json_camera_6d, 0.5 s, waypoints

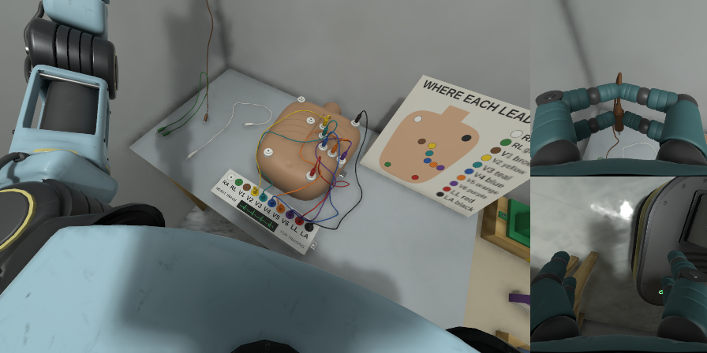R 240 664 701, -2 51 86, -96 -25 13, 112, tips 19 -66 131, 19 66 131, -19 66 131, -19 -66 131. L -157 -590 371, 33 -57 75, 93 32 -17, 0, tips 19 5 108, 19 -6 108, -19 -10 107, -19 11 107. Base. Head 20 62. Camera 1359, 0 -47 -88
{"right": {"position": [0.240, 0.664, 0.701], "rotation": [-0.282, 0.824, -0.492, -0.959, -0.250, 0.131], "gripper": 0.112, "thumb": [0.019, -0.066, 0.131], "index": [0.019, 0.066, 0.131], "middle": [-0.019, 0.066, 0.131], "ring": [-0.019, -0.066, 0.131]}, "left": {"position": [-0.157, -0.590, 0.371], "rotation": [0.140, -0.760, -0.635, 0.933, 0.315, -0.171], "gripper": 0.000, "thumb": [0.019, 0.005, 0.108], "index": [0.019, -0.006, 0.108], "middle": [-0.019, -0.010, 0.107], "ring": [-0.019, 0.011, 0.107]}, "base": [0.000, 0.000, 0.000], "head": [0.341, 1.082]}

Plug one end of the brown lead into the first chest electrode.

{"right": {"position": [0.240, 0.664, 0.701], "rotation": [-0.282, 0.824, -0.491, -0.959, -0.250, 0.131], "gripper": 0.112, "thumb": [0.019, -0.066, 0.131], "index": [0.019, 0.066, 0.131], "middle": [-0.019, 0.066, 0.131], "ring": [-0.019, -0.066, 0.131]}, "left": {"position": [-0.139, -0.601, 0.250], "rotation": [0.050, -0.631, -0.774, 0.973, 0.204, -0.103], "gripper": 0.000, "thumb": [0.019, -0.004, 0.101], "index": [0.019, 0.008, 0.097], "middle": [-0.019, 0.003, 0.097], "ring": [-0.019, -0.002, 0.097]}, "base": [0.000, 0.000, 0.000], "head": [0.339, 1.082]}
